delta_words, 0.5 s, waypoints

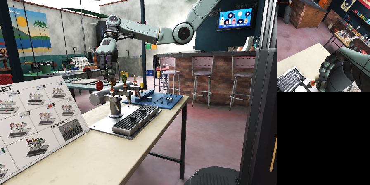R -132 101 743, -1 100 -1, -23 -1 -97, 23, tips 20 34 149, 31 75 150, 8 76 150, -14 51 67. Base. Camera 1149, -1 25 97, 100 4 0

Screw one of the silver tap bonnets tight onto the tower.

R right 1 down 36 tipaway 0 close 15t500513497i499494498m500493498r500500500 B500500500
